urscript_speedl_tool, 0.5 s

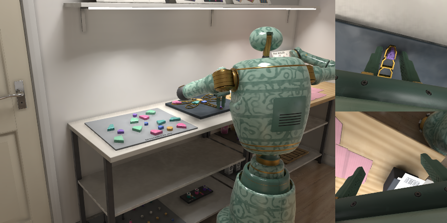R 827 485 1956, 0 100 0, -25 0 -97, 110. L 345 598 1858, 0 100 0, -78 0 -62, 35. Base. Camera 638, 0 32 95, 100 0 0

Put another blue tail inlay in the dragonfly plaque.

speedl(in_tool([0.000, 0.000, 0.000, 0.00, 0.00, 0.00]), a=5) # right
rq_move(0) # right
speedl(in_tool([-0.009, 0.022, -0.046, 0.00, 0.00, -0.07]), a=5) # left
rq_move(174) # left
set_base([0.000, 0.000, 0.000])
